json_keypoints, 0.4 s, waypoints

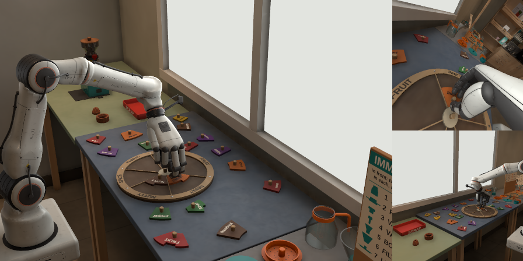R 559 -42 824, 1 0 -100, -6 -100 0, 19, tips 21 47 176, 34 87 178, 9 87 178, -14 59 86, -31 56 78. Base. Camera -115 -1390 1696, 45 78 -43, 87 -50 -1
{"arm": {"points": [558.1, -42.6, 944.1, 559.9, -23.1, 824.1, 557.7, -61.7, 824.0], "thumb": [21.1, 46.8, 176.3], "index": [33.7, 86.9, 177.9], "middle": [8.5, 86.7, 178.0], "ring": [-13.8, 59.1, 85.7], "little": [-30.6, 56.3, 77.7]}, "base": [0.0, 0.0, 0.000]}

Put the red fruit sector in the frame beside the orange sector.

{"arm": {"points": [532.4, -93.2, 975.1, 534.4, -74.6, 855.1, 532.4, -111.8, 855.1], "thumb": [21.1, 47.4, 176.3], "index": [33.6, 86.0, 177.9], "middle": [8.5, 85.9, 178.0], "ring": [-14.3, 59.0, 91.6], "little": [-29.4, 54.5, 82.0]}, "base": [0.4, 0.7, 0.000]}
